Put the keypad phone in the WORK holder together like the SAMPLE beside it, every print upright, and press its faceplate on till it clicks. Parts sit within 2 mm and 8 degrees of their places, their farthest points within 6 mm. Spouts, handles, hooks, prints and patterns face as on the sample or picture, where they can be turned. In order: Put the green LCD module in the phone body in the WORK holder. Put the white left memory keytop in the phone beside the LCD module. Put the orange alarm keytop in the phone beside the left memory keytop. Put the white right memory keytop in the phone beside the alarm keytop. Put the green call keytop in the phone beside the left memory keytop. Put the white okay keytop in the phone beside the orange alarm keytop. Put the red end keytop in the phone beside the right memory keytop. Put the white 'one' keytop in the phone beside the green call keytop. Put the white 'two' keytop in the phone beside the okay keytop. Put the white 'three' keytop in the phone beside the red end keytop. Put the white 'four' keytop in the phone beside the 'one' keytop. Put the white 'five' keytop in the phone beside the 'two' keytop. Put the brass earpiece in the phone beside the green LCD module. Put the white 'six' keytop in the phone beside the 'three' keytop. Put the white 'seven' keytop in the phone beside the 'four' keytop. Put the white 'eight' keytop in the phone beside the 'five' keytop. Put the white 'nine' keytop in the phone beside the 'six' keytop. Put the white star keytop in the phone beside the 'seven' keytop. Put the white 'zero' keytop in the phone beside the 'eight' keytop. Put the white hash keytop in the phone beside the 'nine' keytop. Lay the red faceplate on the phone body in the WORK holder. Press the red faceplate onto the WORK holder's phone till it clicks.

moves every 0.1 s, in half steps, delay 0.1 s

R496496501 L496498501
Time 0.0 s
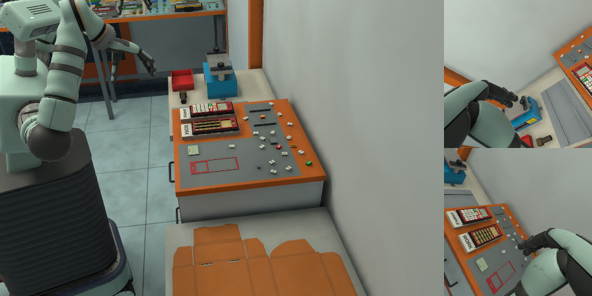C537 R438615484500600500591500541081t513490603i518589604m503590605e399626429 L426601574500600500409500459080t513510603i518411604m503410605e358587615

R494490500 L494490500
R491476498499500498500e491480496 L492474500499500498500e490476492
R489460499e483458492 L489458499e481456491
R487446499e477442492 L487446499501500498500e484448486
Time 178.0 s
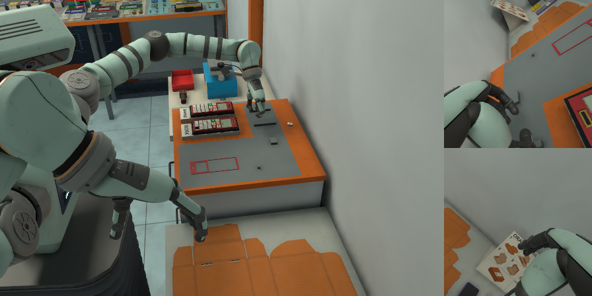C537 R478590330500600500600500502081t513490603i518589604m503590605e406591296 L523674525493600496447500585014t515479591i514442592m506463562e444619543

L593506507503426497500
L588516506503428495500
L576524505503438495500
L561528505503450497500
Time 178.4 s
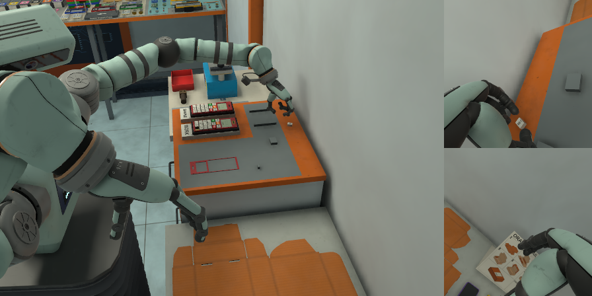C537 R478590330500600500600500502081t513490603i518589604m503590605e406591296 L543677527497600494411500545014t515479591i514442592m506463562e452622536

L538520502503468497500
L516510500503486497500
L504504499
L500498500502498499500
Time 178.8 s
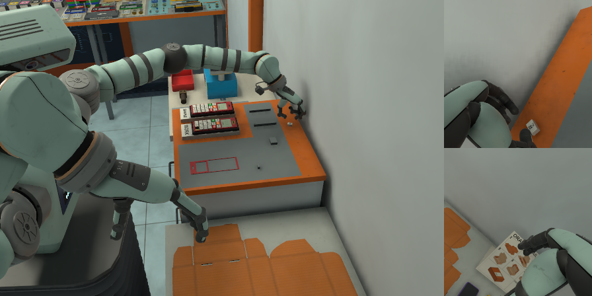C537 R478590330500600500600500502081t513490603i518589604m503590605e406591296 L551681527499600495403500526014t515479591i514442592m506463562e458625531

hold
hold
L498504499
L498512499500498500500
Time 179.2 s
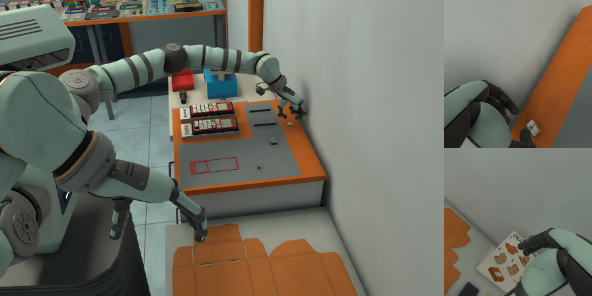C537 R478590330500600500600500502081t513490603i518589604m503590605e406591296 L551681527499600495403500525014t515479591i514442592m506463562e458625530

L498514499
L498514499
L498512499
L498508499
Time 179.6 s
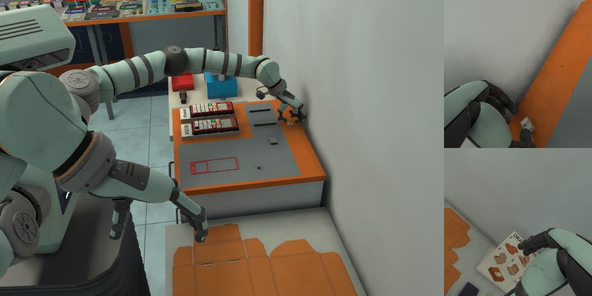C537 R478590330500600500600500502081t513490603i518589604m503590605e406591296 L551685527498600495403500524014t515479591i514442592m506463562e458626530

L498502499
hold
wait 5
Lt500495500i500505500
hold
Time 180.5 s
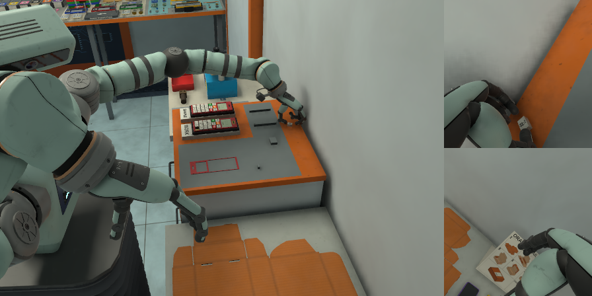C537 R478590330500600500600500502081t513490603i518589604m503590605e406591296 L551686527498600495403500524014t515479591i514442592m506463562e459627529

Li500505500
Li501505500
Lt500498500i501505500
Lt500498499i501505500
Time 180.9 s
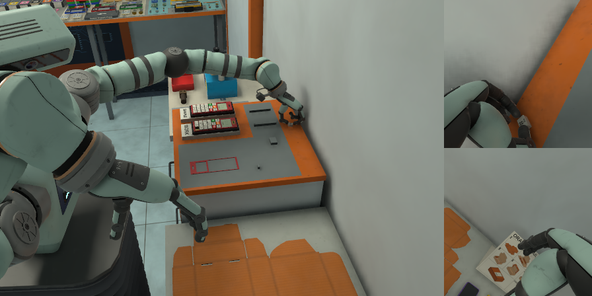C537 R478590330500600500600500502081t513490603i518589604m503590605e406591296 L551686527498600495403500524006t515474591i515448592m506463562e459627529

Lt500501500i500501500
Lt500500498i500502498m500500499
L496496499m500500498
L496492499t500497499i500503499m500500497
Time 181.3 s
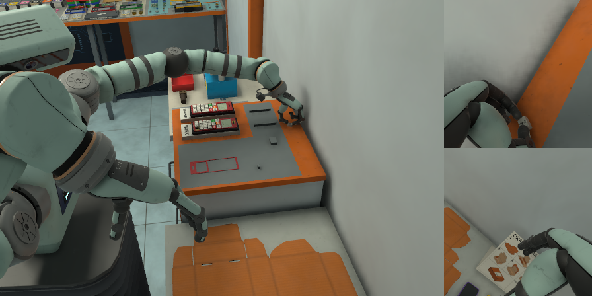C537 R478590330500600500600500502081t513490603i518589604m503590605e406591296 L551686527498600495403500524005t515475590i515451591m506463561e459627529

L485482498500504500500
L468468496500512500500m500500498
L442458493498526501500m500500498
L410452489498540501500
